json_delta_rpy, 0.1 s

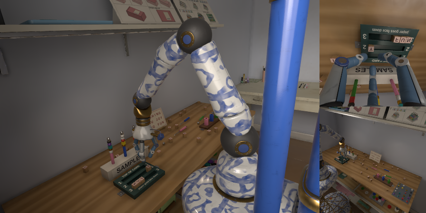R 427 78 83, 3 7 -100, 43 90 8, 30, tips 0 -23 147, 20 11 147, -20 12 147. Base. Camera -132 547 546, 65 -69 -32, -74 -66 -9

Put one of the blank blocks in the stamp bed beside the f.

{"arm": {"position": {"x": 13.7, "y": -20.9, "z": 1.4}, "rotation": {"roll": 0.0, "pitch": -0.2, "yaw": -7.5}}}
